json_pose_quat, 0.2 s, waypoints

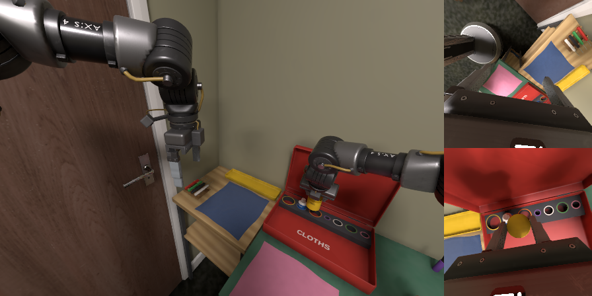R 713 -234 149, 51 -25 -82, -44 -90 1, 48. L 484 191 363, 0 0 -100, 100 0 0, 110. Base. Camera 140 20 612, 87 20 -45, 22 -98 0
{"right": {"position": [0.713, -0.234, 0.149], "rotation": [0.069, 0.931, -0.213, 0.290], "gripper": 0.048}, "left": {"position": [0.484, 0.191, 0.363], "rotation": [0.001, -0.706, -0.708, 0.001], "gripper": 0.110}, "base": [0.000, 0.000, 0.000]}

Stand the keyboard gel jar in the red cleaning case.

{"right": {"position": [0.741, -0.190, 0.147], "rotation": [0.068, 0.930, -0.212, 0.293], "gripper": 0.043}, "left": {"rotation": [0.000, -0.706, -0.708, 0.001]}}
